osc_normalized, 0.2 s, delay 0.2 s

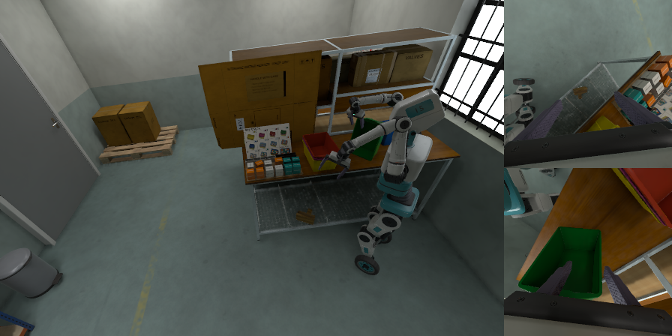R 446 -253 1200, -12 -40 -91, 97 -23 -3, 78. L 407 340 1138, 34 0 -94, 91 23 33, 128. Base. Camera 14 1507 2202, 53 -55 -64, -77 -63 -9

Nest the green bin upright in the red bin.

[0.083, -0.045, -0.180, -0.097, 0.029, -0.011, 0.00, 0.000, 0.000, 0.000, 0.000, 0.000, 0.000, -1.00, 0.000, 0.000, 0.000]
